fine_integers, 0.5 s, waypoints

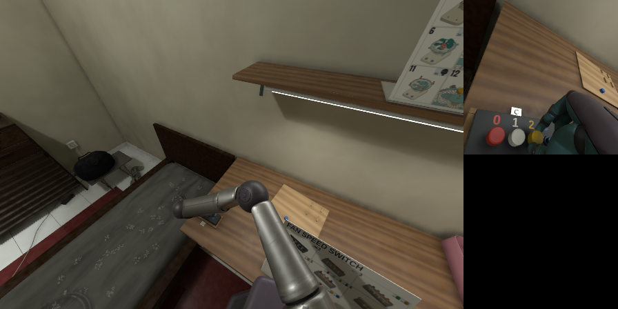R 283 520 63, 0 0 -100, 92 -40 0, 7, tips 15 32 124, 15 62 125, 7 45 63, -10 42 56, -22 42 51. Base. Camera 12 201 896, 62 38 -69, 52 -85 0
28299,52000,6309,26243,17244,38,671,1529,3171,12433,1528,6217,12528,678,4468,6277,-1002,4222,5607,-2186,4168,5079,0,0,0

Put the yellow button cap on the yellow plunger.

28300,52000,6314,26243,17244,38,1686,1510,2446,12470,1508,6840,12575,678,4368,6776,-988,4068,6018,-2185,4067,5474,0,4,1
